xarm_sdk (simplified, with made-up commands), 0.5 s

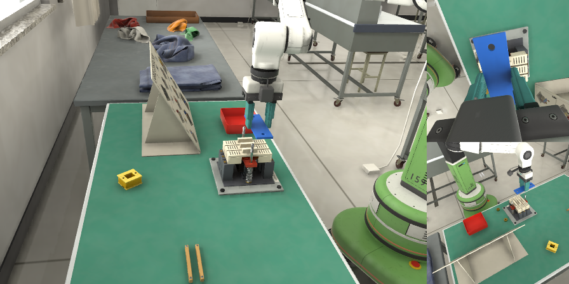R 843 -60 203, 0 0 -100, 93 -36 0, 43. Base. Camera 1409 638 639, -46 -74 -49, -86 50 4
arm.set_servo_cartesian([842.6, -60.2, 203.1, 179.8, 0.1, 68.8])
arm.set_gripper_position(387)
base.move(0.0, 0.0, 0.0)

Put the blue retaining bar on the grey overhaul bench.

arm.set_servo_cartesian([861.7, 48.8, 155.1, 179.8, 0.0, 68.8])
arm.set_gripper_position(297)
